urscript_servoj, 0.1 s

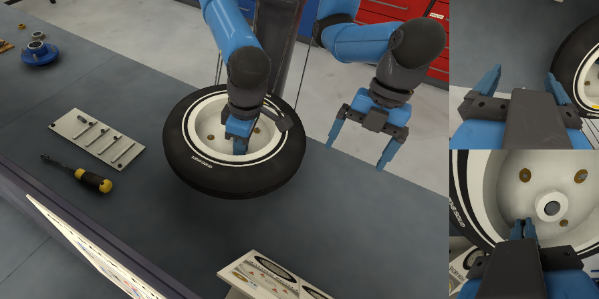R joints -45 39 52 0 -91 124, 483 195 112, 0 0 -100, -98 -19 0, 9. L joints 36 3 118 9 -109 -32, 415 421 183, 25 0 -97, 0 -100 0, 94. Torso joints 822. Base. Camera 881 382 638, -55 -32 -77, -53 85 3
servoj([-0.7936, 0.6774, 0.9110, 0.0050, -1.5864, 2.1725]) # right
rq_move(231) # right
servoj([0.6310, 0.0535, 2.0651, 0.1535, -1.9109, -0.5618]) # left
rq_move(0) # left
set_torso([0.822])
set_base([0.000, 0.000, 0.0000])

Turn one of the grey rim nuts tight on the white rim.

servoj([-0.7932, 0.6772, 0.9103, 0.0064, -1.5878, 2.6552]) # right
rq_move(255) # right
servoj([0.6310, 0.0529, 2.0663, 0.1534, -1.9114, -0.5617]) # left
set_base([0.000, 0.000, 0.0001])
